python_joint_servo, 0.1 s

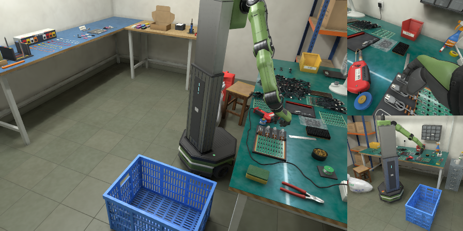R joints -45 47 20 55 95, -42 -626 843, 17 30 -94, 70 -70 -9, 17, tips 15 31 125, 24 63 126, 6 63 125, -10 41 63. Torso joints 856. Base. Camera -1138 -1303 1594, 42 73 -54, 87 -48 4
arm.servo_j([-0.783, 0.816, 0.342, 0.968, 1.654])
arm.gripper.move(0.017)
arm.move_thumb(0.015, 0.031, 0.125)
arm.move_index(0.024, 0.063, 0.126)
arm.move_middle(0.006, 0.063, 0.125)
arm.move_ring(-0.010, 0.041, 0.063)
torso.move(0.856)
base.move(0.000, 0.000, 0.000)

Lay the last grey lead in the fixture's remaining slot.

arm.servo_j([-0.784, 0.816, 0.344, 0.966, 1.653])
arm.move_thumb(0.015, 0.032, 0.125)
arm.move_index(0.024, 0.062, 0.126)
arm.move_middle(0.007, 0.063, 0.125)
arm.move_ring(-0.010, 0.041, 0.066)
